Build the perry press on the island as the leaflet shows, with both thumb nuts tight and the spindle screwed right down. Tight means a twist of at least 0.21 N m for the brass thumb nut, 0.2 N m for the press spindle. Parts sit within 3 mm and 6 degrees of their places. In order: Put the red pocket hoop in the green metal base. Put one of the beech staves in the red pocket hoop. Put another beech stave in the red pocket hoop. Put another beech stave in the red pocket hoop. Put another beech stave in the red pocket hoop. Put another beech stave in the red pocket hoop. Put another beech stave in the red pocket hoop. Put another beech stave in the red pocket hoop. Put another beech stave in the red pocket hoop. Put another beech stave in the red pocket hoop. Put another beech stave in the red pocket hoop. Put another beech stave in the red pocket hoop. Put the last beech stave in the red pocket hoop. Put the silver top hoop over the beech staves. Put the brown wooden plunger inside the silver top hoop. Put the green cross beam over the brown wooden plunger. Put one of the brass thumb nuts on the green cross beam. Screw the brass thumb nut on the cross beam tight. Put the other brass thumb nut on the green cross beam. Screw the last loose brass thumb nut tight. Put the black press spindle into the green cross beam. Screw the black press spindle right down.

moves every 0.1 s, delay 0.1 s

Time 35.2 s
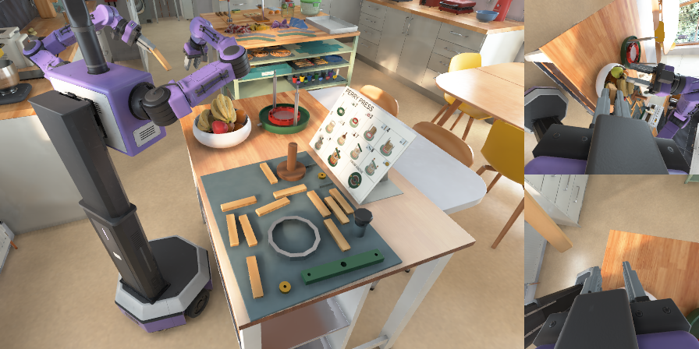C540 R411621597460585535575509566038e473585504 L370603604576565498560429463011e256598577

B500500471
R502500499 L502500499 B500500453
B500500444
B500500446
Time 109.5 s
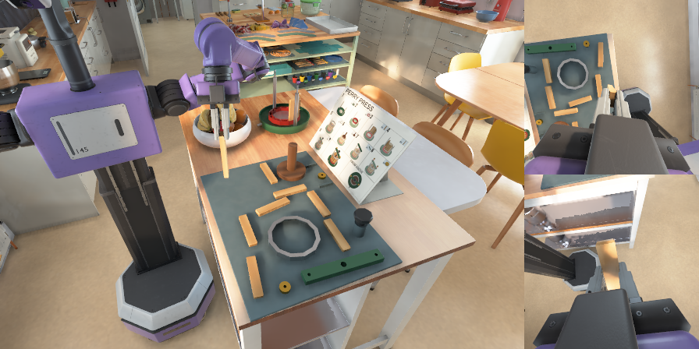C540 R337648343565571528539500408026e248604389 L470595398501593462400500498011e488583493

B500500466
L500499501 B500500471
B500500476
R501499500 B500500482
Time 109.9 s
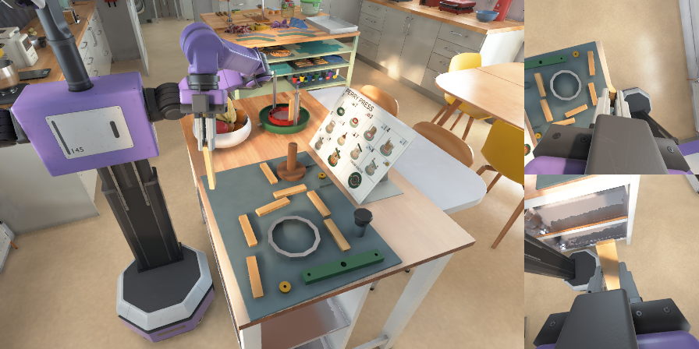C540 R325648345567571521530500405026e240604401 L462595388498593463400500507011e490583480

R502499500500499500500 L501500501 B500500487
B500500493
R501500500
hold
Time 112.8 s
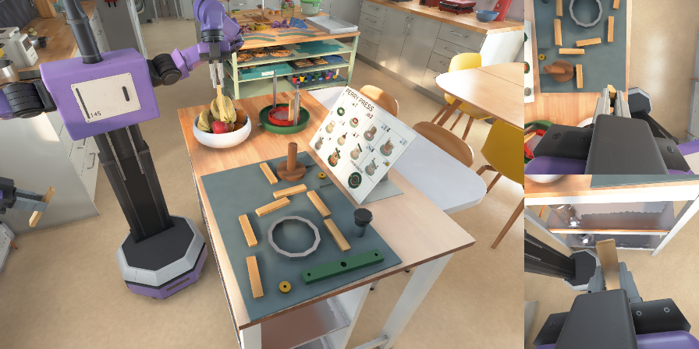C540 R343647398558571540557500418026e242603430 L462595479508593463402500479011e464583570

B500500570
B500500562
B500500551
R499500500 B500500537
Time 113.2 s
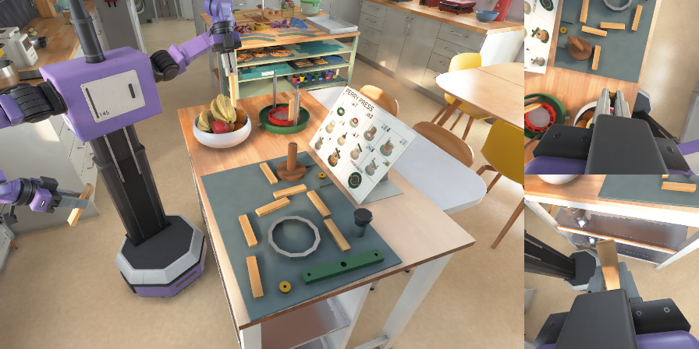C540 R368648402549571551572500430026e264603413 L469595504515593465408500460011e453583594

R498500499 L499500498 B500500521
hold
R497500499 L499500498
hold
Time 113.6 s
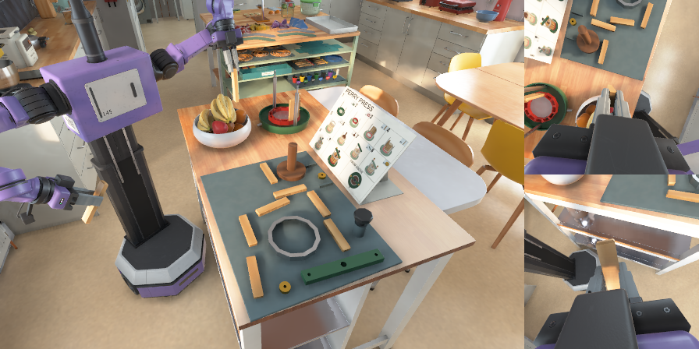C540 R375648403547571553575500434026e272603408 L470595511517593466410500456011e447583603

hold
L500500500
hold
hold
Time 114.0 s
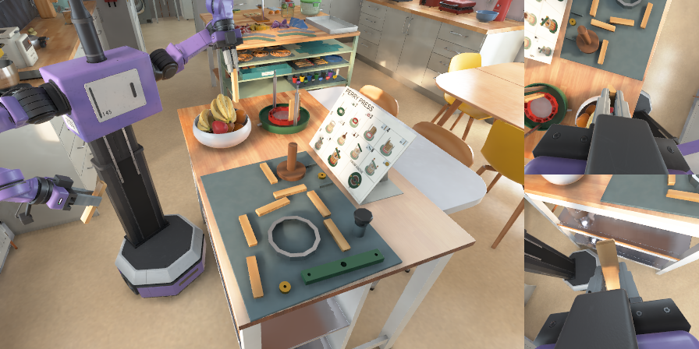C540 R374648403547571553575500434026e272604408 L470595511517593466410500456011e448583602

hold
L504500506
L511500514
L522500528
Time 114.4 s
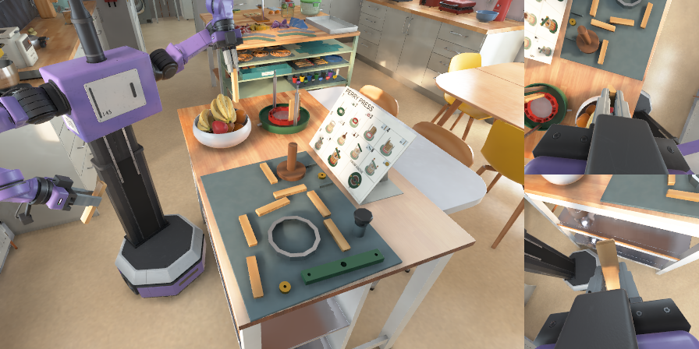C540 R374648403547571553575500434026e272604408 L470595511517593466410501456011e448583602

L532500540
L539500549
L542500553
L543500554
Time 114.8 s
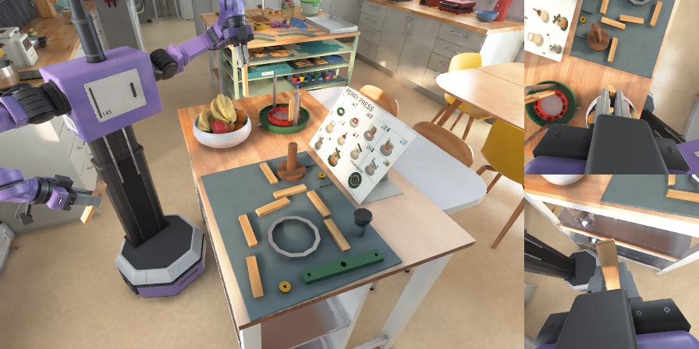C540 R374648403547571553575500434026e272604408 L481595524517592466410500456011e446589607

L544500554
L544500555
L544501555501499500500
L544501555
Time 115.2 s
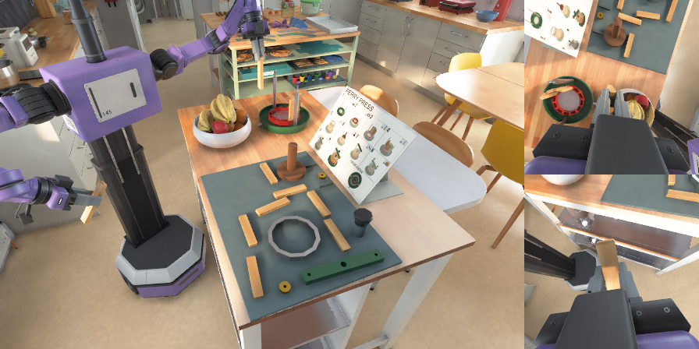C540 R374648403547571553575500434026e272604408 L496595542517592466410500456011e444596611

L544500555
L544500555
L544500555
L544502555
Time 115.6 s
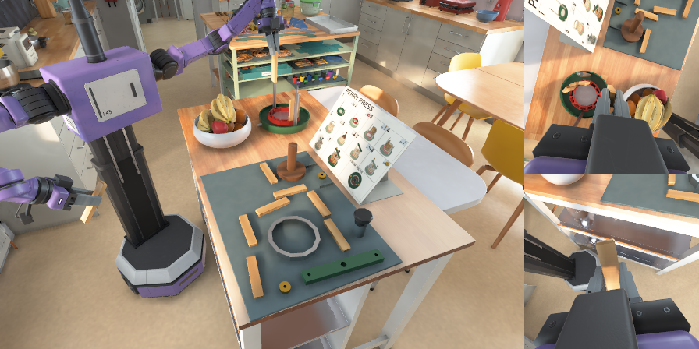C540 R374648403547571553575500434026e272604408 L510595560516593466410499455011e444597612

L544505555
L542515553
L540527550
L537540547
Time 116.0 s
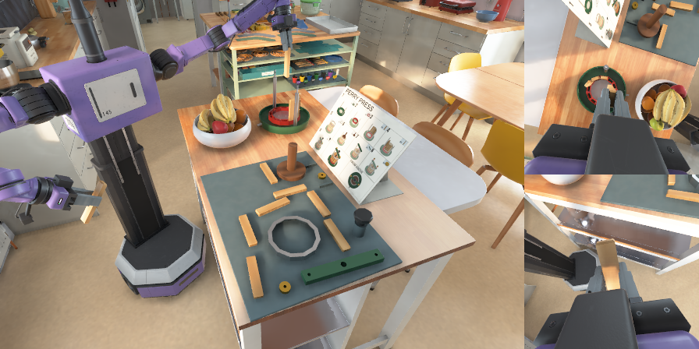C540 R374648403547571553575500434026e272604408 L525598578516593466410499456011e446592609

L534548543
L529556536
L523562529
L515566518
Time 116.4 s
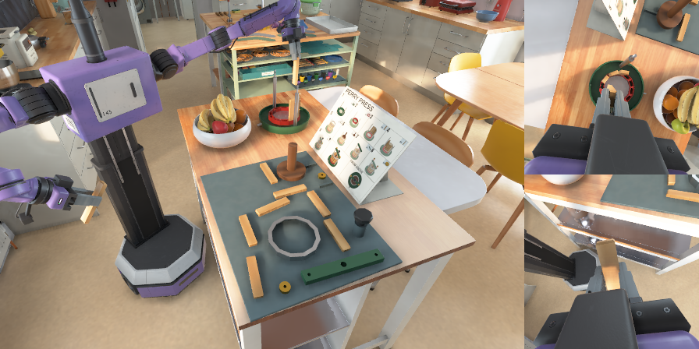C540 R374648403547571553575500434026e272604408 L536615592516593466410499455011e448592606

L508568510
L503566504
L501560501
L500545500
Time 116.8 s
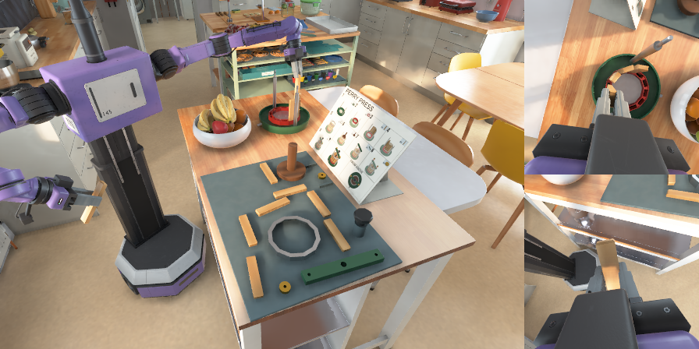C540 R374648403547571553575500434026e272604408 L539637595516593467411500455011e447599608

L500529499
L500514499
hold
hold
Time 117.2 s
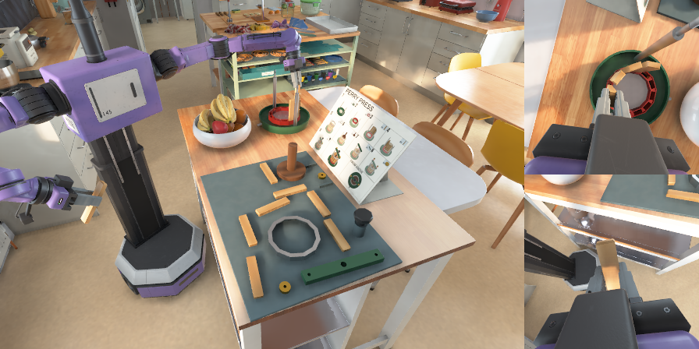C540 R374648403547571553575500434026e272604408 L539647595517593467411500455011e446603610

hold
L500502500500499500500
L500505500
L500511500
L499515500
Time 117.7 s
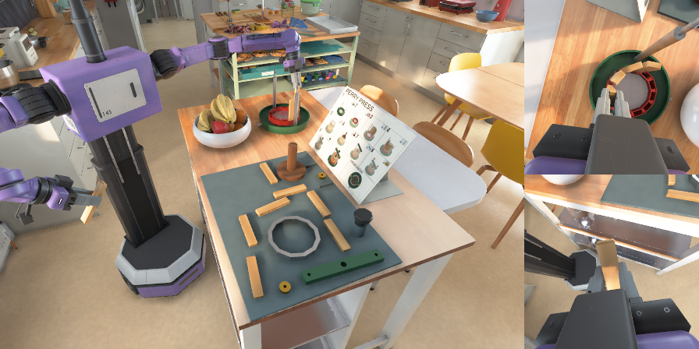C540 R374648403547571553575500434026e272604408 L539648595517593467411500455011e446603611

L499518500
L500517500
L500513501
L500507500
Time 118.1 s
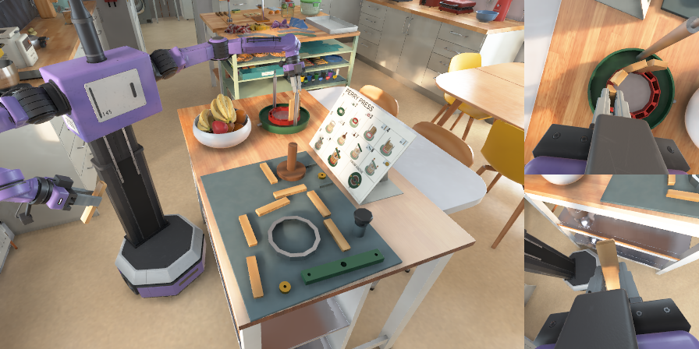C540 R374648403547571553575500434026e272604408 L539653595517593466411500454011e445604611

hold
hold
hold
hold
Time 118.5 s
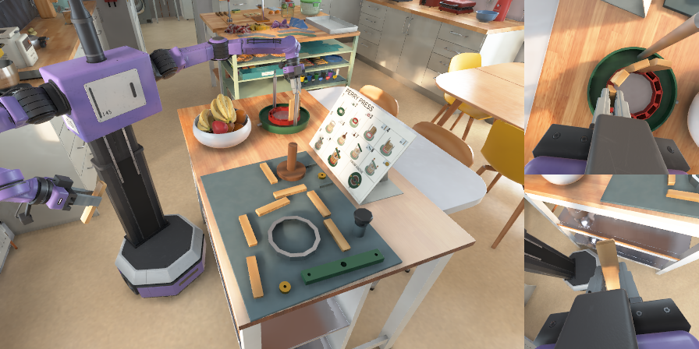C540 R374648403547571553575500434026e272604408 L539655595518593467411500454011e445604611

R505492506 L500501501500500501515
R511484514 L500501500500500501509
R521475528 L500499500
R530472540 L500494500
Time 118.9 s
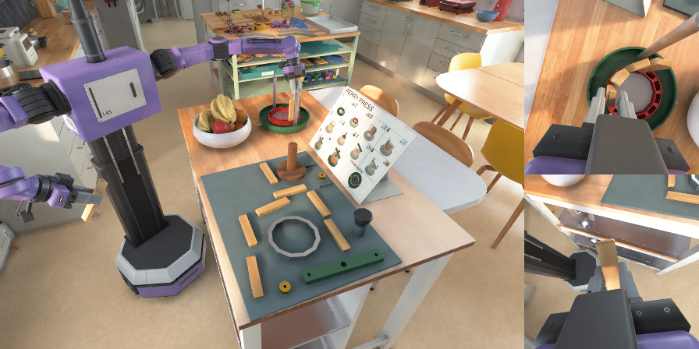C540 R375646405547571553575500434026e272603408 L539655595517593467411500454020e446604611

R537478550 L499481500
R540486554 L497467498
R540495554 L490452490499500502500
R538498552 L482444481499499504500
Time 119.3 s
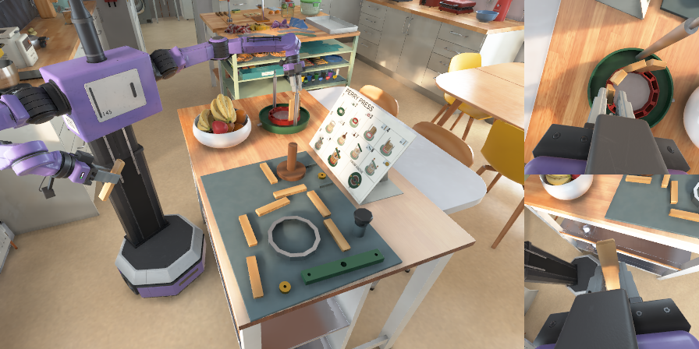C540 R387638420546571553575500434026e278597405 L538650595517593467411500454020e445604611

R536500549 L473442471499498507500
R534500547 L466446464498498509514
R536501548e544480494 L460456457498498511500
R538500551e549480496 L455466452497498512500
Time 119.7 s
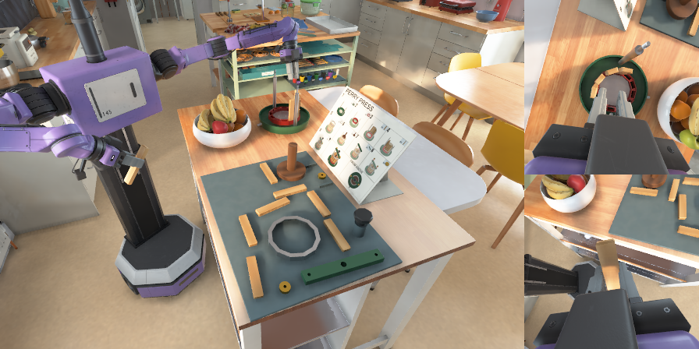C540 R399638437546571553575500434026e291589402 L531632587512593466412494453031e444603613

R541500554 L452479449497497513500
R542500555 L450490447497497513500
R542500556 L450496447497497514500
R542500556 L449499447497498514500
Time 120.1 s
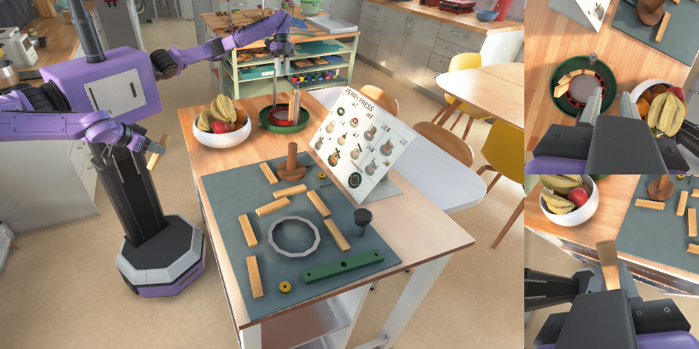C540 R412638454546571553576500434026e308582401 L516623571501593463416481450034e442606615

R541500555 L449499447496498514500
R540499553 L449499446496498514500
R533499544 L449499446496497514500
R525499534 L448499446497497514500
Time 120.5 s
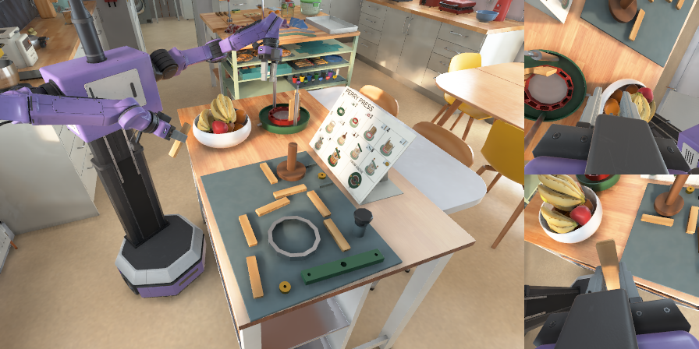C540 R426638473546571553576500434026e329574407 L499622553489591460421468448034e441608616

R515499519e521498510 L448499446497497514500
R507499508 L448499445497497513500
L448499445496497513500
L449499445496497513500
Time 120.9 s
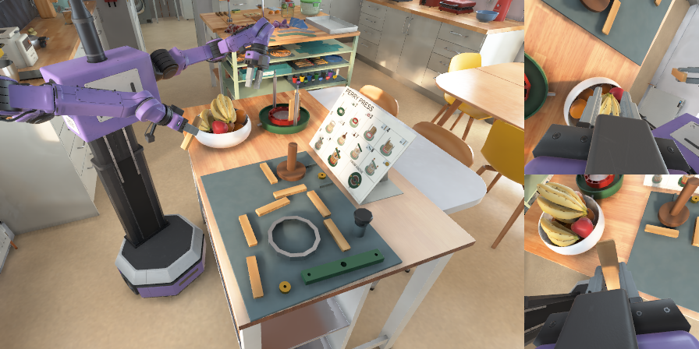C540 R433638482547571553575500434026e339572412 L483622536478587457429455446034e441607615

L449499446496497514500
L450499447496497514500
L450498447496497513500
L450498447496497513500e513485484
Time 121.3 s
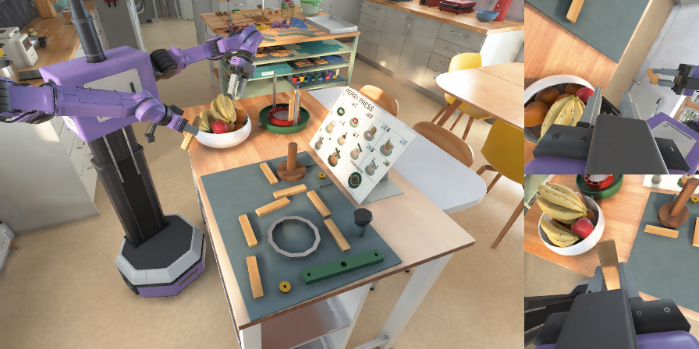C540 R433638481547571553575500434026e339572412 L466622518467582453438443446034e444603613

L450498447496497513500e514485481
L452499450497497512500
L460503457497498510500
L468507466497498507500
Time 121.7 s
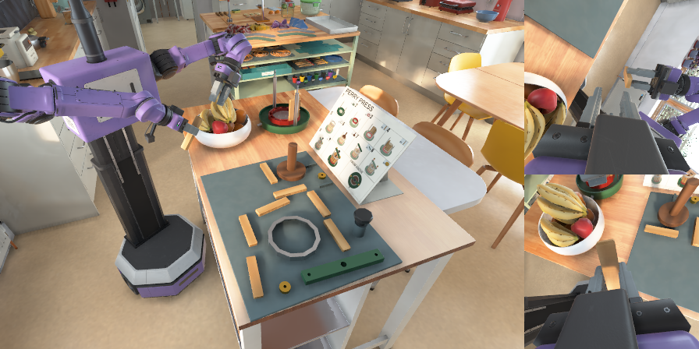C540 R433638481547571553575500434026e339572412 L450621500458575449449434446034e448597607

L480508478
L489505489
L496502496499500501500
hold
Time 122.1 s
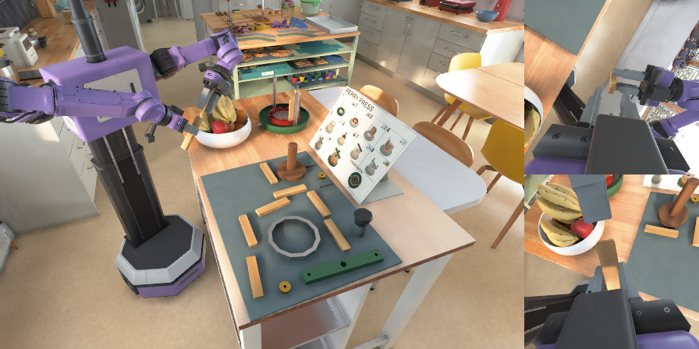C540 R433638481547571553575500434026e339572412 L442623491454571447454430446034e451595603

hold
hold
L497504497
L494508493
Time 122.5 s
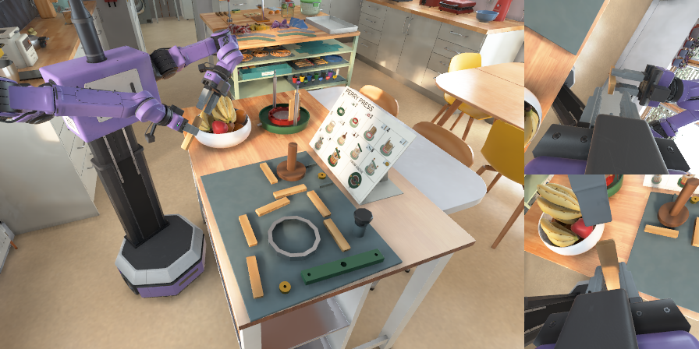C540 R433638481547571553575500434026e339572412 L441624491454571446454429447034e451594602

L489516488
L486521484
L487520485
L490515489
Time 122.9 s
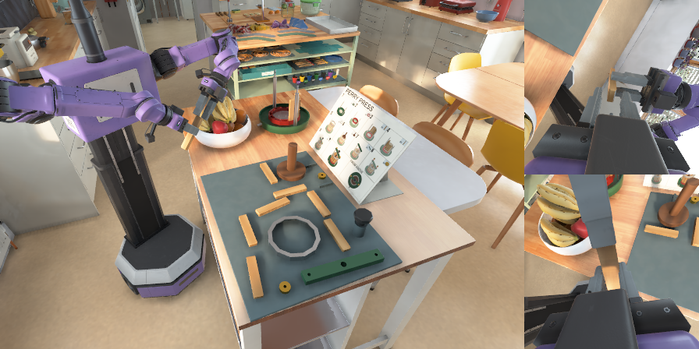C540 R433638481547571553575500434026e339572412 L438629487453571447454429447034e452594600

hold
L498503498
hold
hold
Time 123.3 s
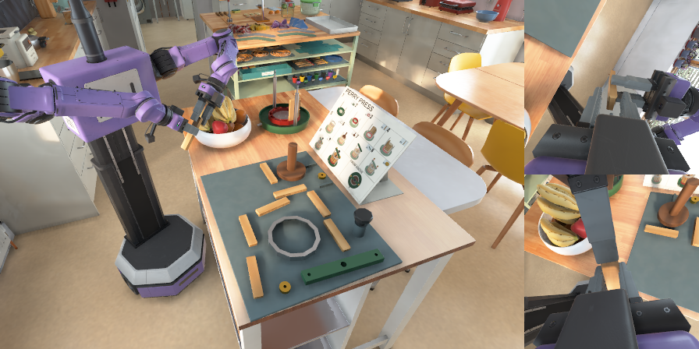C540 R433638481547571553575500434026e339572412 L436632485454571447454429447034e453593598

hold
L499500500500500500466
hold
hold
L500500500
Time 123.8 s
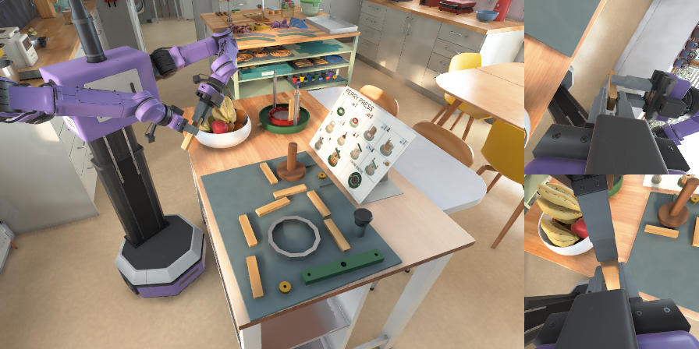C540 R433638481547571553575500434026e339572412 L436632485454571446454429447011e453593598

hold
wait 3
R500500500500500500515
R500500500500500500512
hold
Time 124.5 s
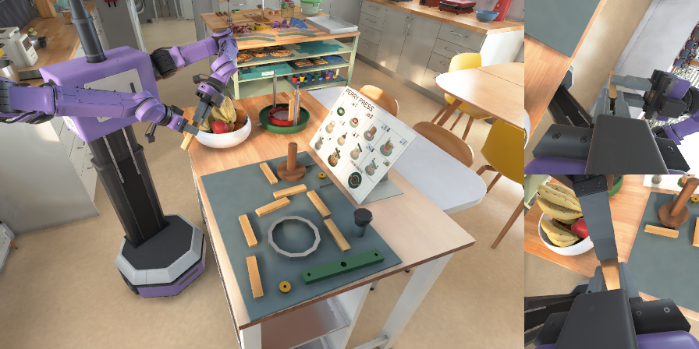C540 R433638481547571553575500434037e339572412 L436632485453570446454429447011e453593598

hold
R499499500
R498498499
R495493495500499500500 L501498502
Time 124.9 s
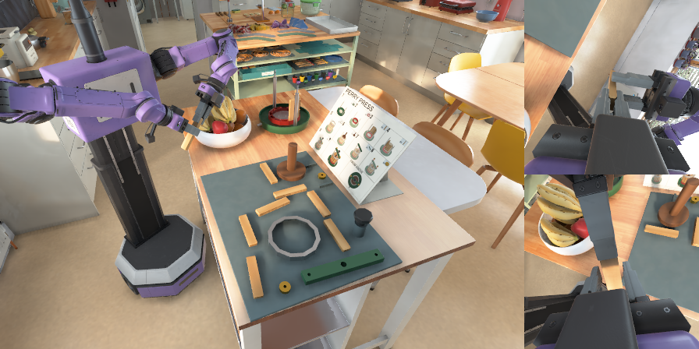C540 R433638481547571553575500434038e339572412 L436632485454571447454429447011e453593598

R489486488499498500500 L503495504
R485483483498494498500 L510486512502499499500
R484486482497489497500 L520475525504499497500
R485492483495484495500 L531471538506499496500
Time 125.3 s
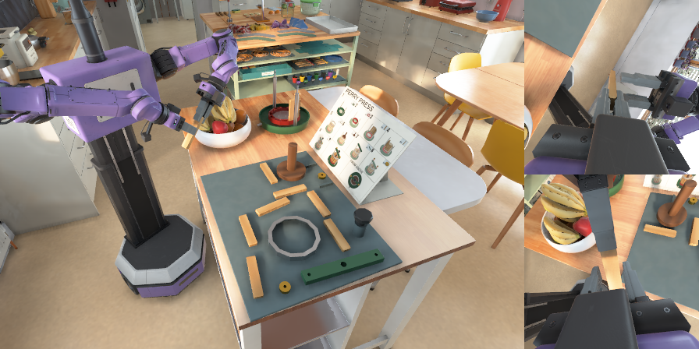C540 R430633477545571554578498437038e332573408 L438629487454571447454430446011e452593600

R486497484494480495500 L539479548507499495500
R487499485494478494500 L544490554508499494500
R487500485494477494500 L546498556509498494500
R487500484493477494500 L546501556510498493500
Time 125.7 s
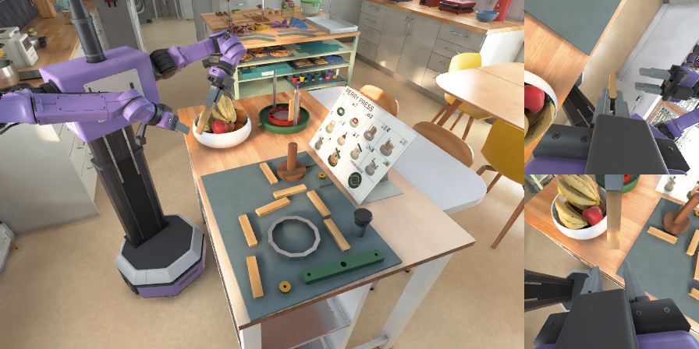C540 R425632473538572558588490453038e330579405 L448623500459577451451436441011e448597607

R486501484493477494500 L545502556510498494500
R485501484493477494500 L546502556510499493500
R486501484494477493500 L546502557510499493500
R486501484493478493500 L547502557510499493500
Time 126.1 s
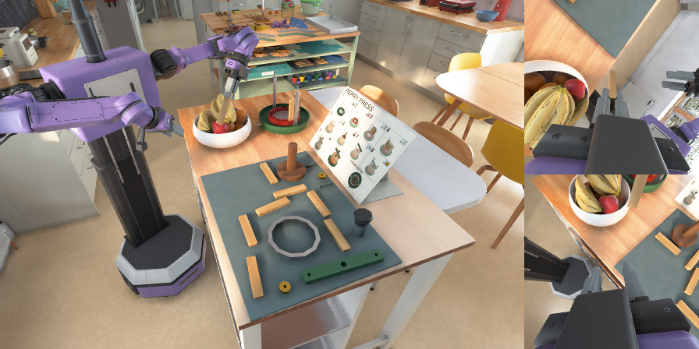C540 R421632467528574561596481479038e328584402 L464623519466584458448446434011e444602612

R486501483493478494500 L546502557510498493500
R486501483493478494500 L546502557510498493500
R486500483493477494500 L546501557510498493500
R486501483493477494500 L546501557510498493500
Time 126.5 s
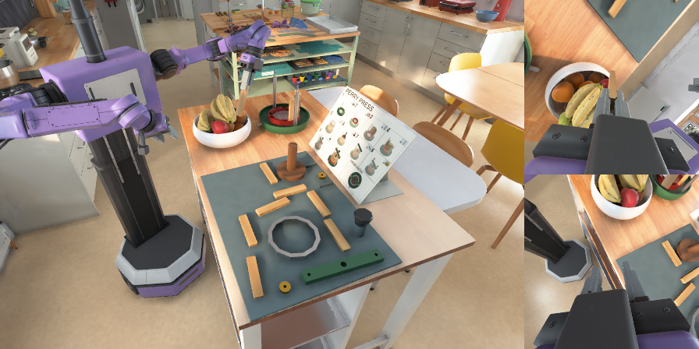C540 R416633462518577561596473506038e327586401 L479623538473590467446457428011e442605614

R486501483493477494500e500507498 L546501557510498493500
R486501482493477494500 L546501557510498493500
R486501482493477494500 L546501557509498493500
R486501482493477494500 L546501557509498493500
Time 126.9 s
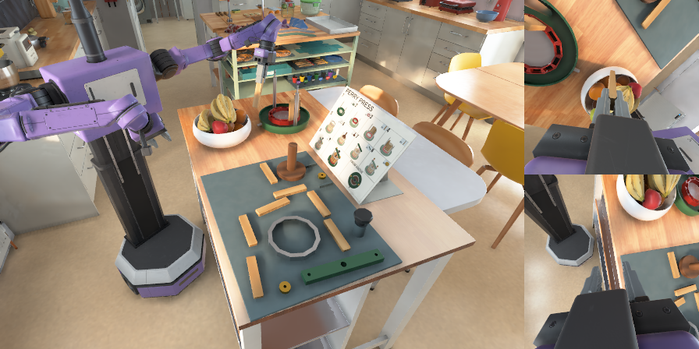C540 R411633456508581558588467534038e326588401 L495624557481595476445469423011e442605614

R487501482494477494500 L546501557510498493500
R487501482494477494500 L546502558510498493500
R487501481493478494500 L546503558510498493500
R487501482493478494500 L545510557510498493500
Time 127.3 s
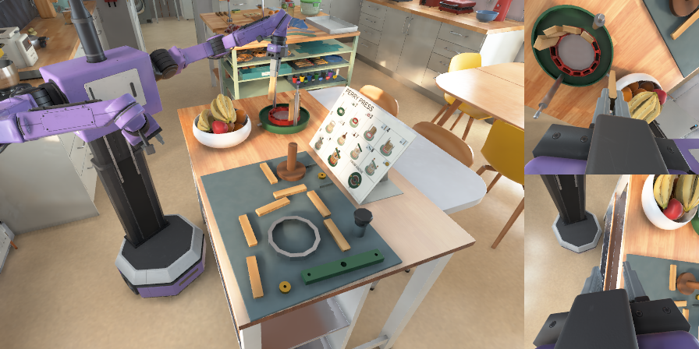C540 R407633450499585553573465558038e326589401 L510624576488598485444481419011e444602612

R488500483493479494500 L543521554510499492500
R488500483494479494500 L539535550509499493500
R489500483494480494500 L535548544508499493500
R488501483494479494500 L527553534506499495500
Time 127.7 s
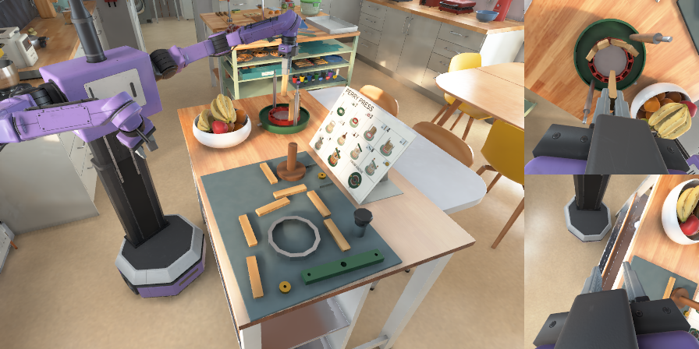C540 R403633444493589545553465577038e325588400 L525630593495600494445493417011e447598608

R488501482493479494500 L518550522
R488501481493478494500e494505498 L509537512502500497500
R487501481493477494500 L504522505
R487501481493477494500 L501510502
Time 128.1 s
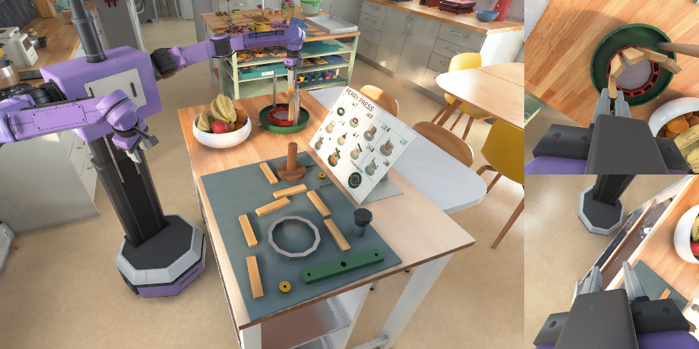C540 R399634438490593536530469590038e322589400 L532646602499600499446499416011e449599606

R487501481493477494500 L500503500
R488501481493477494500
R489501481493478494500
R489500481493478494500
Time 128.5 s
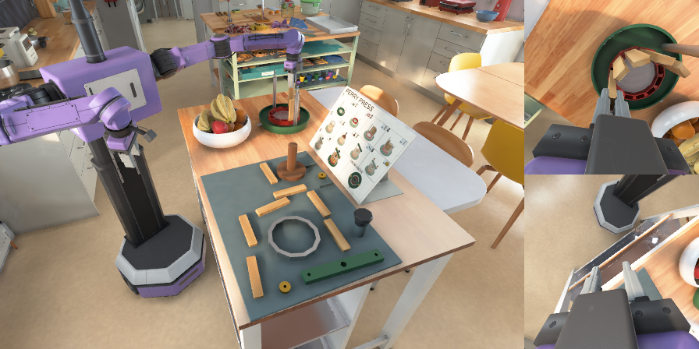C540 R394634430489596524499476597038e319591399 L532649603500600500446500416011e448601607

R489500480493477493500
R489501481493477493500
R489504481493477494500
R489512481493478494500
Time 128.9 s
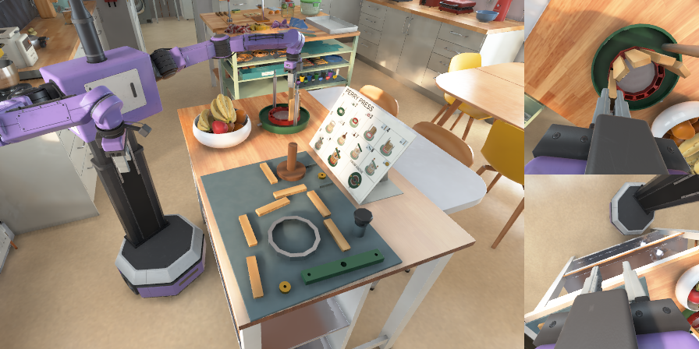C540 R391634425491599515475483595038e315592398 L532649603500600500446500416011e448601607

R489526481493478494500e480525496
R490539482494478494500
R490549483494480494500
R492544486495484495500
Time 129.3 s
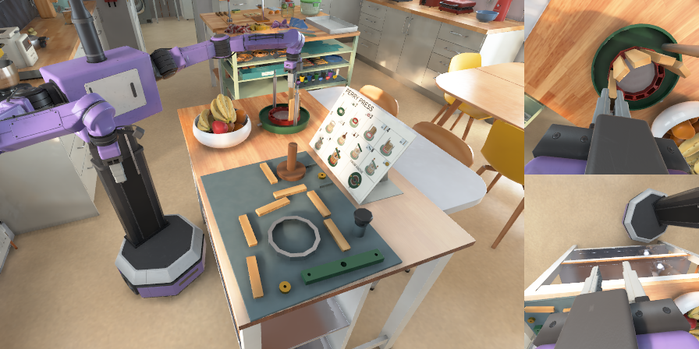C540 R388641419496600505450493587038e309599397 L532649603500600499446500416011e448600607

R494532491497489497500
R497517496498494498500
R499507499
hold
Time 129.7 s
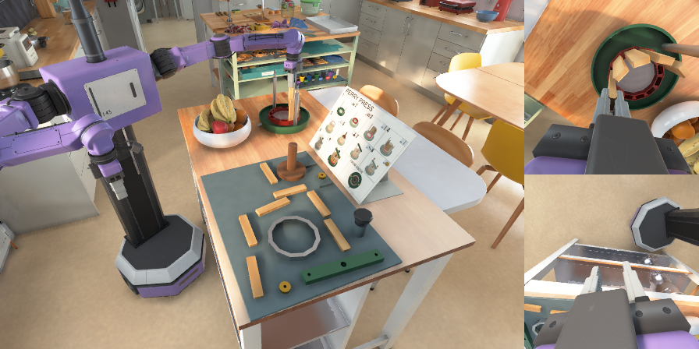C540 R385653415500600500437499578038e304606397 L532649603500600500446500416011e448600607

hold
hold
L500502499
L500505499
R500500500 L500511499
